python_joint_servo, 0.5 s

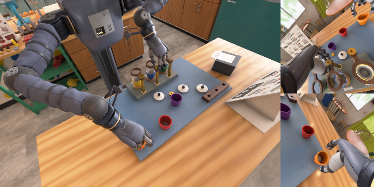R joints 82 41 -87 73 83 -50 3, 685 -209 93, 0 0 -100, 86 50 0, 71, tips 15 4 124, 24 90 126, 6 90 125, -10 41 66, -21 39 60. L joints 117 30 -116 123 66 -72 101, 485 76 166, 0 1 -100, -100 -4 0, 17, tips 16 -32 124, 24 -63 125, 5 -65 125, -10 -40 57, -21 -41 52. Torso joints 701. Base. Camera 860 -269 589, -54 32 -78, 61 78 -10
right.servo_j([1.439, 0.710, -1.515, 1.282, 1.449, -0.869, 0.059])
right.gripper.move(0.071)
right.move_thumb(0.015, 0.004, 0.124)
right.move_index(0.024, 0.090, 0.126)
right.move_middle(0.006, 0.090, 0.125)
right.move_ring(-0.010, 0.041, 0.066)
right.move_little(-0.021, 0.039, 0.060)
left.servo_j([2.049, 0.517, -2.016, 2.146, 1.150, -1.253, 1.764])
left.gripper.move(0.017)
left.move_thumb(0.016, -0.032, 0.124)
left.move_index(0.024, -0.063, 0.125)
left.move_middle(0.005, -0.065, 0.125)
left.move_ring(-0.010, -0.040, 0.057)
left.move_little(-0.021, -0.041, 0.052)
torso.move(0.701)
base.move(0.000, 0.000, 0.000)

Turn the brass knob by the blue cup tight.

right.servo_j([1.440, 0.710, -1.516, 1.282, 1.447, -0.870, 0.061])
right.move_index(0.024, 0.090, 0.125)
right.move_ring(-0.010, 0.041, 0.065)
right.move_little(-0.021, 0.039, 0.059)
left.servo_j([2.060, 0.735, -2.086, 2.077, 1.436, -0.689, 0.629])
left.gripper.move(0.003)
left.move_thumb(0.015, -0.044, 0.120)
left.move_index(0.023, -0.057, 0.123)
left.move_middle(0.005, -0.058, 0.123)
left.move_ring(-0.010, -0.042, 0.056)
